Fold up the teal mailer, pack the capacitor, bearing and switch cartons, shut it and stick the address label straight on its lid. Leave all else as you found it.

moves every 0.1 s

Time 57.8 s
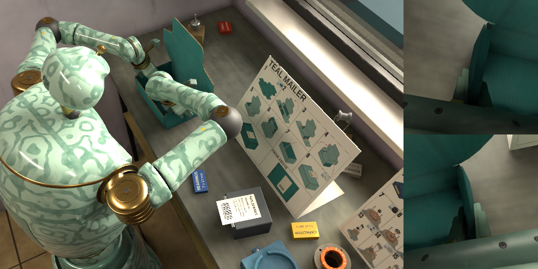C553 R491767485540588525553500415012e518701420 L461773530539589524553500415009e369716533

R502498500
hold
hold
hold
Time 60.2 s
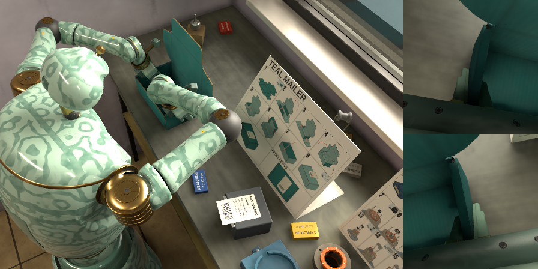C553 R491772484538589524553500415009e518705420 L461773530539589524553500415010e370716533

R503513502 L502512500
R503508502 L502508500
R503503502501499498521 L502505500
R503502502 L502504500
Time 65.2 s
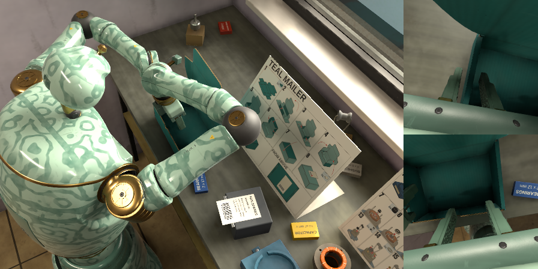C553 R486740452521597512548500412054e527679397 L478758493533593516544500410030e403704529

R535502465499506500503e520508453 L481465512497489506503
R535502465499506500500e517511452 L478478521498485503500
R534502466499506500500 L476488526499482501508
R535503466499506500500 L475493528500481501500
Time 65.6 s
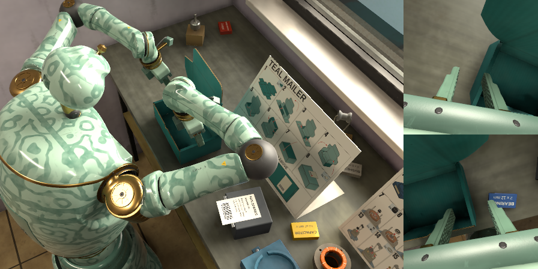C553 R501741438521597509540500408057e534684376 L469747501525595519561500421039e395695530

R535503466500506500505 L476493528500481500505
R535502466500506500500 L476492528500481500500
R535502466499506500503 L475492528500481500506
R535502466499506500500 L475492528500481500500
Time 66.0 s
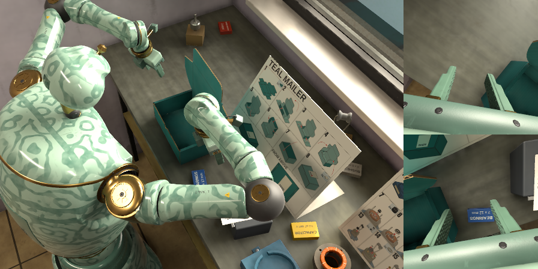C553 R516743423521598508532501405065e535690354 L459744513519595525581499441050e383692531

R536502466499507500503 L476492528500482500505
R536502466499507500500 L476493527500482501500
R536503466499506500500 L476493527500481501506
R536504467499505500500 L476493527501481500500
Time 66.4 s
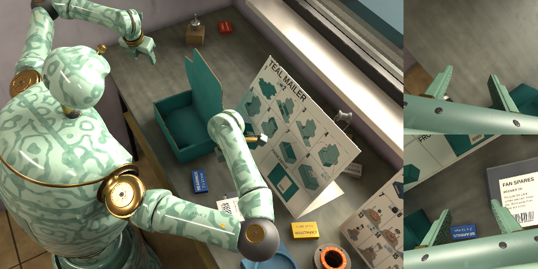C553 R531744409520598505523500403068e531697335 L449741525511595529594500465061e373690531

R536505467499505500505 L475492527501481500505
R537506468500505500500 L475492527500481500500
R538508468500505500500 L475493527500482500506
R538509469499505500500 L476493527500482501500
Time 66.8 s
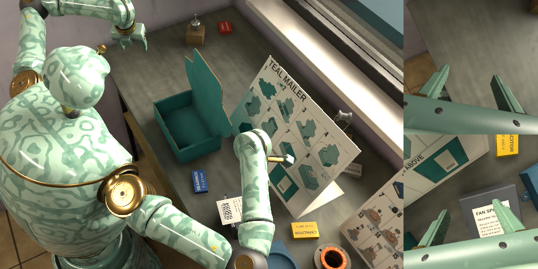C553 R546747395520598504516501401073e525704322 L438738537503595531600499492072e365689530

R538510470499505500504 L476493526500482501505
R538511471500504500500 L476492526500481500500
R538511471500504500500 L475492526500481500506
R538510471500504499500 L475492527501481500500
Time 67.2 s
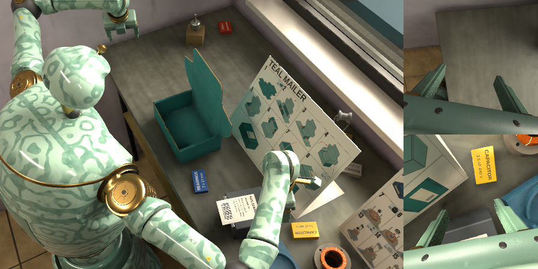C553 R562752382519598502509500400077e521707317 L428735548494595530598500520083e359689529

R537510472500504499504 L477493526501482500509
R531509476500503500500 L480494521500485500500
R524507482500502500500 L484495515500489501500
R513503490 L491497508501494501500
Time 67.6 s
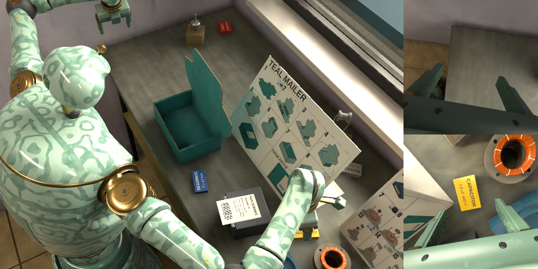C553 R576756372519598501505500400081e520708316 L419733557488595528591500541092e356689528

L497499503501498500500
hold
hold
hold
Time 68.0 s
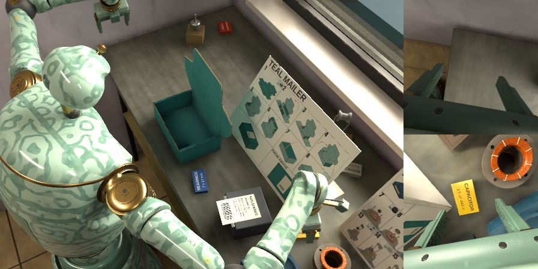C553 R577756371519598501505500400081e520708315 L419733558487595528591500542092e356689528

hold
L500499499
L499499499
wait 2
R501501500
R503508503500501500500
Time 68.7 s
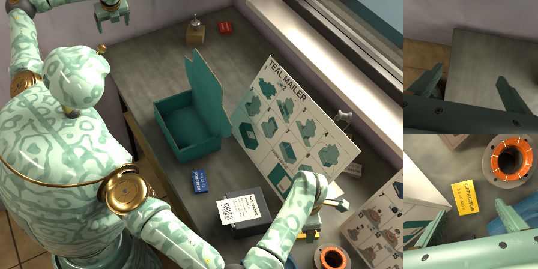C553 R577756371519598501505500400081e520708316 L419733558487595528591500542092e356689528

R505517505500501500487
R506523504500501500500
R505524503500501500487
R503522502
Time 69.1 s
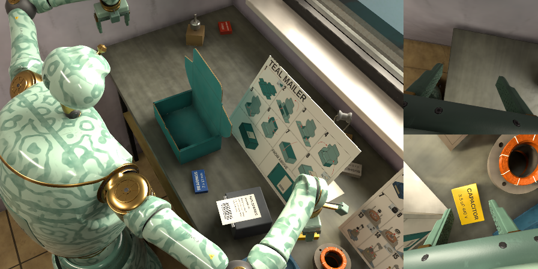C553 R579765373519598500503500400061e522708318 L419733558487595528591500542092e356689528

R502520501
R501516500
R500512499
R500506499
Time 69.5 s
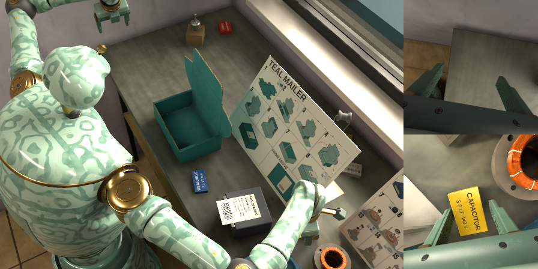C553 R580772373519598500503500400061e522709319 L419733558487595528591500542092e356689528

hold
hold
R500500500500500500482
hold
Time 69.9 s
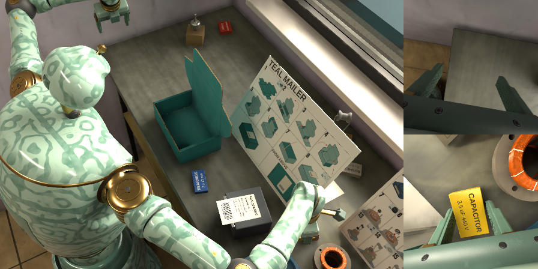C553 R580773373519598500503500400047e522709319 L419733558487595528591500542092e356689528

hold
hold
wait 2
R497486499
R494472498
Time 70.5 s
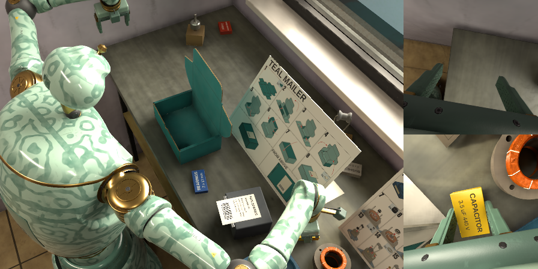C553 R579769373519598501503500400047e522709318 L419733558487595528591500542092e356689528

R491460499
R488453500
R481454507499498500500
R473461515499497500500
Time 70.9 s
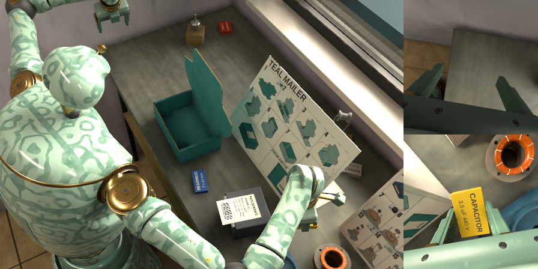C553 R573751375520598501505500400047e520708316 L419733558487595528591500542092e356689528

R465474523500497500500
R461485529500496501500
R459492533500495501500
R459495535500495501500
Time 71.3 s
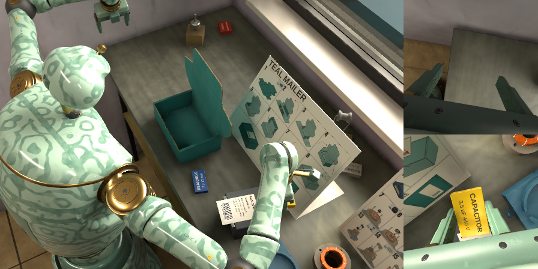C553 R557745387520598502511500401047e522706319 L419733558487595528591500542092e356689528

R458496535500495500500e512489517 Le500500499
R458497534500495500500
R458496533500495501500
R458497534500495501500
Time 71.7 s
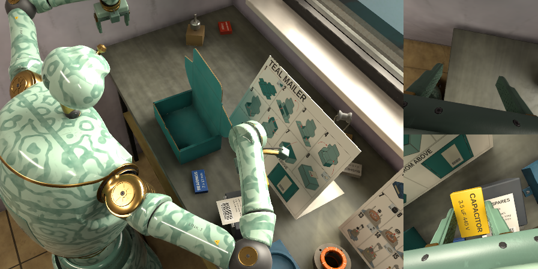C553 R539743402520598503517499402047e528701327 L419733558487595528591500542092e356689528

R459497534500495501500
R459496534500495501500e514480538 Le501500500
R458496534500495501500
R458496534500495500500
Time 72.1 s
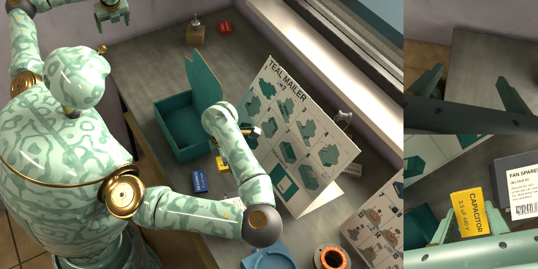C553 R522742417519598504524499403047e534693343 L419733558487595528591500542092e356689528

R458496534501495501500
R459496535501495501500
R460498536501495501500
R462499538500495501500
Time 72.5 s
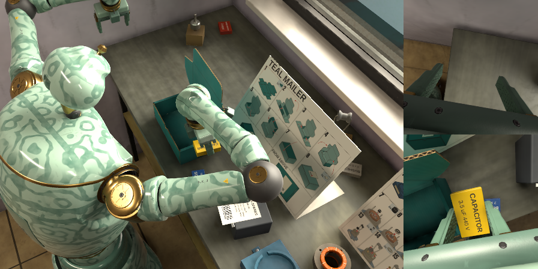C553 R505741432519598505531499405047e535685365 L419733558487595528591500542092e356689527

R465500540500496501500
R467501543501496501500e489495557
R471504546501495500500e488502555
R475506547501495500500
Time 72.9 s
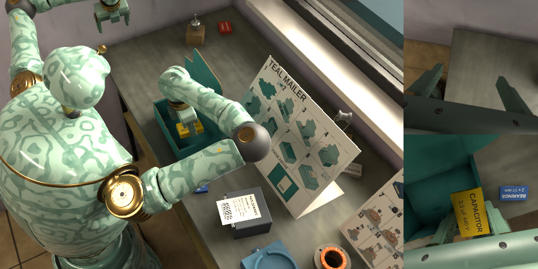C553 R493742450519598506537499407047e530681389 L419733558487595528591500542092e356689528

R478507549501496501500
R480508550501496501500
R482509550501496500500
R483509549501496500500e477516542
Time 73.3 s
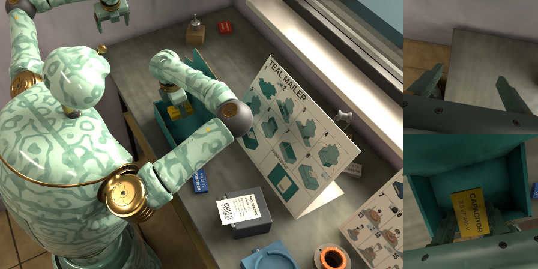C553 R485745471518598507542498409047e522684409 L419733558487595528591500542092e356689528

R485507542
R488506533501498501500
R493503518
R497501506501499500500
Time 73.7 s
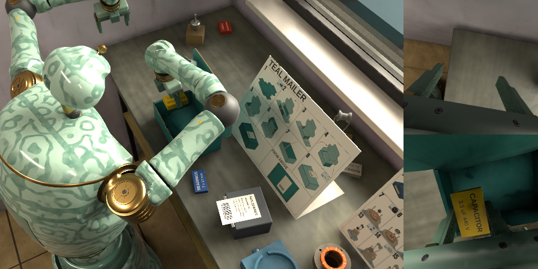C553 R481747482517598508544499410047e515689420 L419733558487595528591500542092e356689528

L500499499
hold
R500502500
R503512501
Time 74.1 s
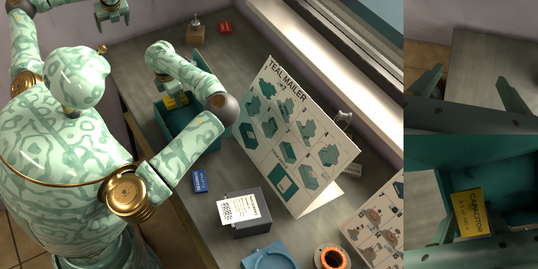C553 R481748482517598508545499411047e515689420 L419733558487595528591500542092e356689528

R506524502
R506535502500501500500
R505541501
R503539501501500500500e504532502
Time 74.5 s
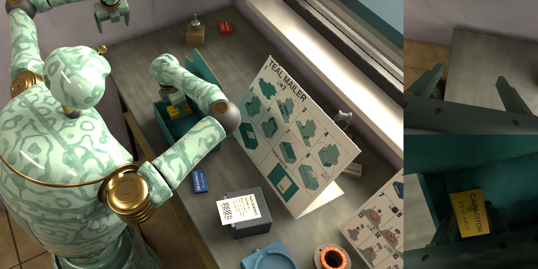C553 R484764483518598507544499410047e516698421 L419733558487595528591500542092e356689528

R502533501e503526500
R501523500e501517500
R500513499
R499506499
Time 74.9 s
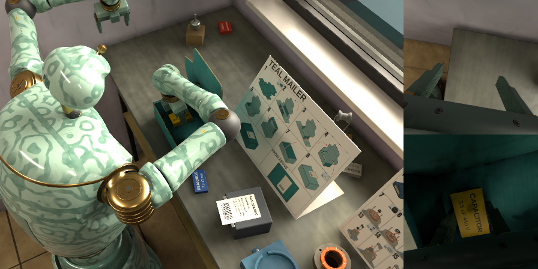C553 R484772483518598508544500410047e517706421 L419733558487595528591500542092e356689527

R500501500500500500510
R500501500500500500508
hold
R499499499
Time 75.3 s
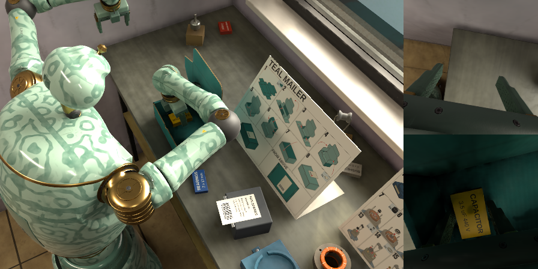C553 R484773484518598508544500410055e517707421 L419733558487595528591500542092e356689527

hold
hold
hold
R499486499
R498472499
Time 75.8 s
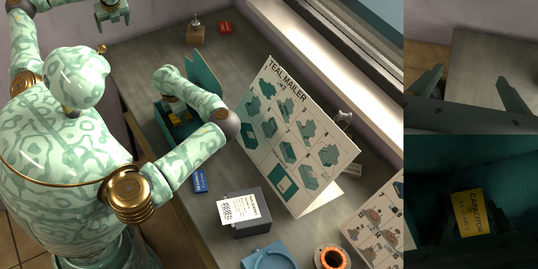C553 R484771483518598508544500410055e517705421 L419733558487595528591500542092e356689527

R496458498
R496452497499499500500
R495453494500495500500
R495461490500490500500e503481491
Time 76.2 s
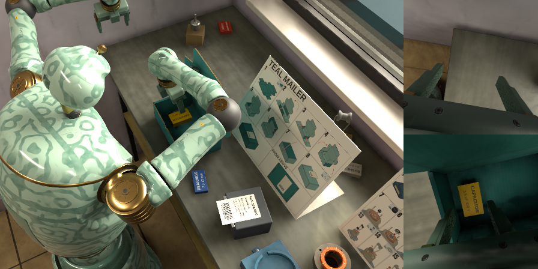C553 R482752482517598509547500412055e516692419 L419733558487595528591500542092e356689527

R495474488500486500500e506490490
R496486487500483500504e508498490
R496493486500482500500
R496495485500482500503
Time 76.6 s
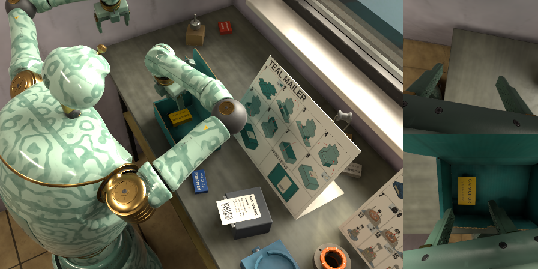C553 R480744477515598513566500425059e520690415 L419733558487595528591500542092e356689527

R495496486501482499500
R496496486501481499500
R496496486500481500500
R496496486500482500505
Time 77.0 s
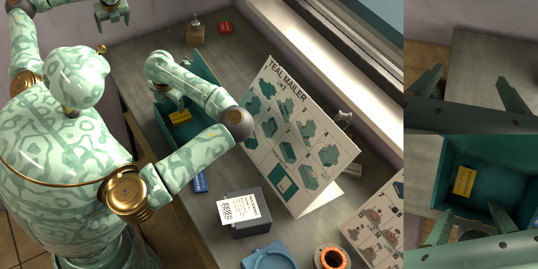C553 R478743471511598518584500446061e524692410 L419733558487595528591500542092e356689527

R496496486500482500500e509509490
R496496485500482500500e508511491
R496497485500482500500
R496497486501483500506
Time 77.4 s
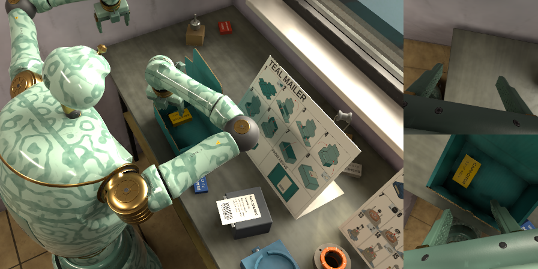C553 R477741465506598521596500471066e527696406 L419733558487595528591500542092e356689527

R496497488500485500500
R497497491500488500500
R498498495500493500500
R499500498
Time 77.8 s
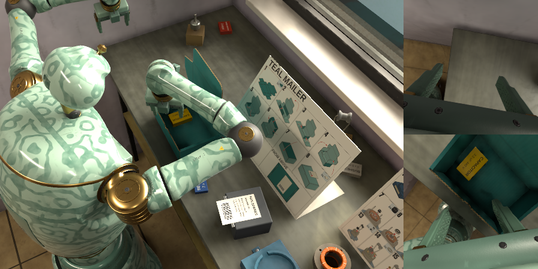C553 R476740461503597522599500488072e529698403 L419733558487595528591500542092e356689527

hold
hold
hold
B501502494
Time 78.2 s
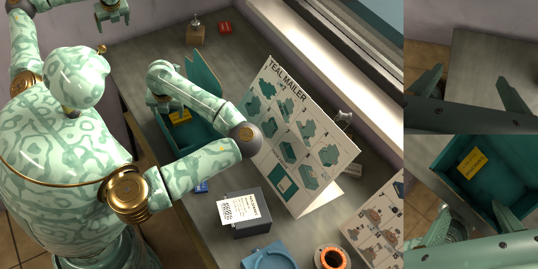C553 R476740461503597522599500488072e529698403 L419733558487595528591500542092e356689527

B502505484
B504508471
B506511460
B508514450
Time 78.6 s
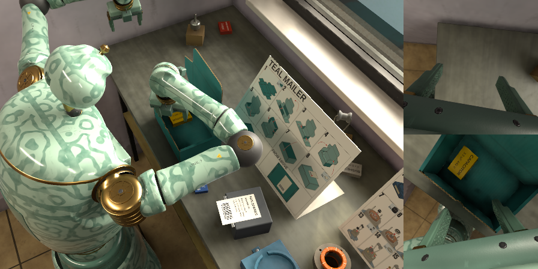C553 R481740458505597522598500478072e528698397 L433732560490595529594500533092e365689534

B510517442
B511519434
B512520428
R500499499 B513521424
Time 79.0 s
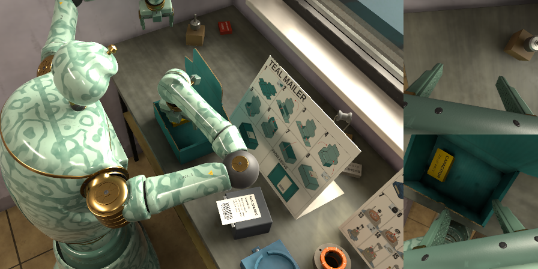C553 R490740450509597520591500459072e525698381 L464733560496595531599500514092e391689547

B514522421
B513522421
B513522422
B512521426
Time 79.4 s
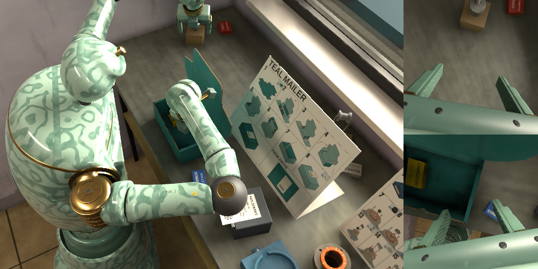C553 R499740439514597518579500439072e517698364 L499733551503595531600500491092e425689556

B512519430
B511517437
B509515446
B507513456
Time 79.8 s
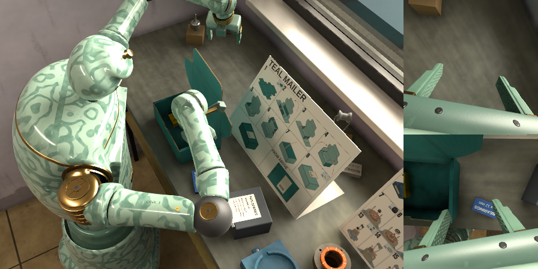C553 R504740429516597515567500426072e507698351 L524733540508595530596500473092e453689558

B505510466
B503506478
B501503490
hold
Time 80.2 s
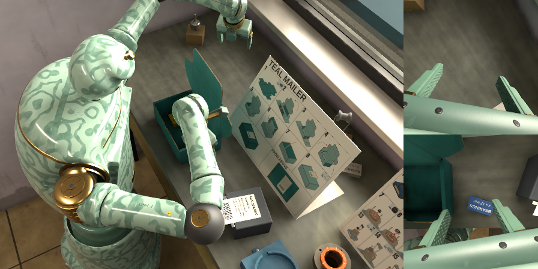C553 R505740426517597514563500422072e503698347 L531733535510595530595500468092e464689557

hold
hold
hold
R499502498500496500500 L499503509501498500500
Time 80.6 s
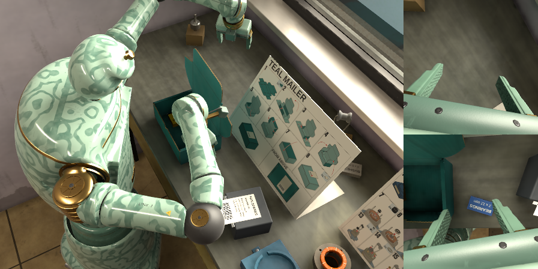C553 R504740426517597514564500423072e503698347 L531733536510595530595500468092e464689557

R498504497500491500500 L499507521502496500500
R498506495499487500500 L498510531503494500500
R497508494499484500503 L498512536503493500500
R497509493499483500500 L498513538503493499500
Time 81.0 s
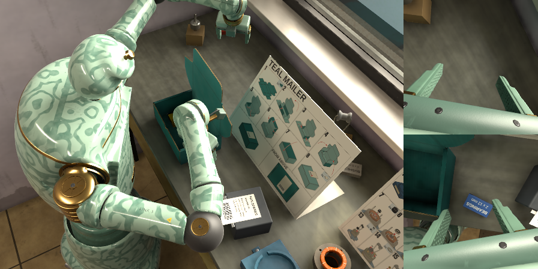C553 R504743424514598516578499438075e503703344 L530737549507594534597501477092e461692559

R497509493499483501500 L498513538504493499500
R497509494499483501500 L498513539504492500500
R497509494500483500500e497520494 L498512539504492500500
R497508493500482500500e497521493 L498513539504492499500
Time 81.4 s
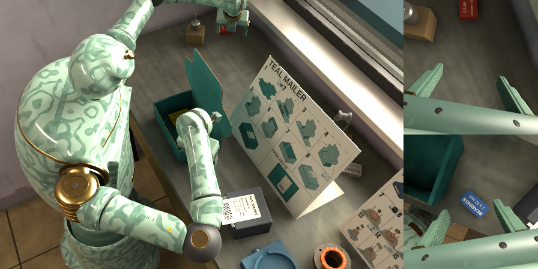C553 R503747421509598518591499459075e502711341 L530743566503592539599501488092e458697561

R497508493499483500503 L498512538504493499503
R497509493499483500500 L498513538504493500500
R497509493499483500500 L499512538504493499500
R497509492499483501500 L498512538504492499500
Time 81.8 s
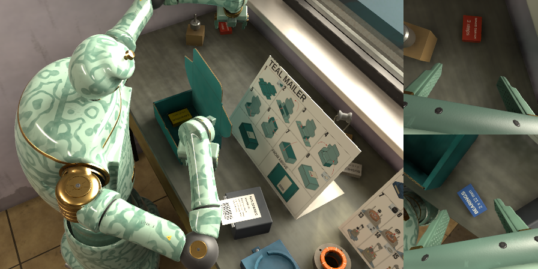C553 R501751418504598519599499484078e500718338 L529749582499590544600501499095e457700562

R497508493499483501500 L498512538504492499500
R498508493499483500500 L498513538504493500500
R498509493499483500504e495515497 L499512537503493500500
R497507494499486500500e496514498 L499510532503494499500
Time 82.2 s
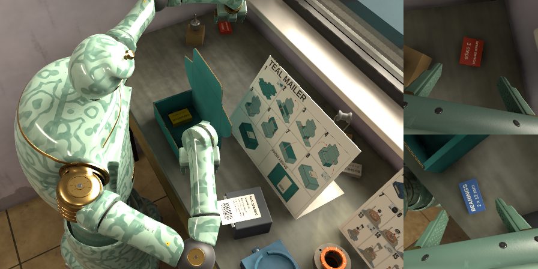C553 R501755415498598517600500509082e499723337 L528754599494588548599501511095e460702561

R498505495500489500500 L499507524503496499500
R499503497500494500500 L499504513502498499500
R499501499
hold
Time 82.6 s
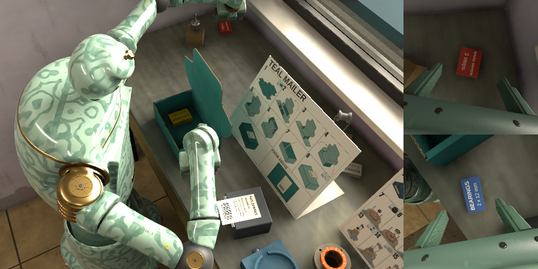C553 R500756414497598517599500517082e498726336 L528756603493587550599500514095e461703561

hold
hold
hold
R501508504 L499507507
R501517508500500500493 L497515515500500500497
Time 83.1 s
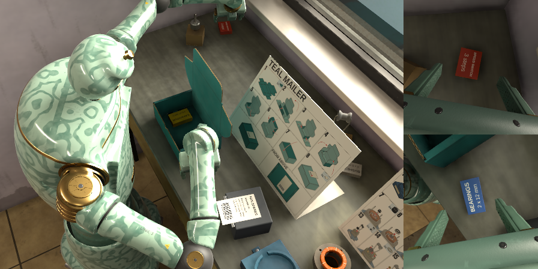C553 R500759415497598517599500517078e498727337 L528758605493587550599500514095e462703561

R502523508 L497522519
R501524506500500500494 L497525517500500500492
R500522503 L498524510
R499519501500500500496 L499521504500501500495
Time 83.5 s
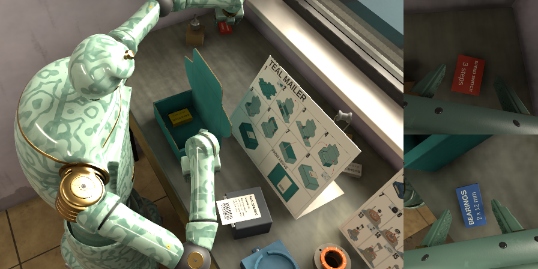C553 R501768417497599517599500517064e496735339 L527769611493587550599500514079e464707560

R499516500 L499517501
R500512499e494514500 L499513500e502501499
R500507499 L500507499
hold
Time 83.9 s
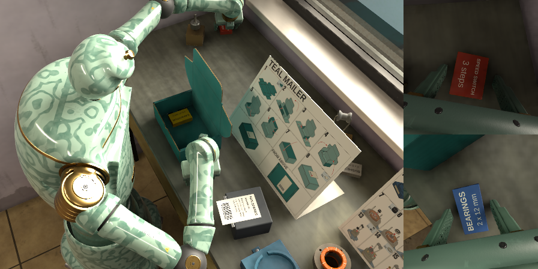C553 R501773417497599517599501517065e494740339 L527774611493587549599500513079e465708559

hold
R499499500500500499497 L499499500500500500497
hold
hold
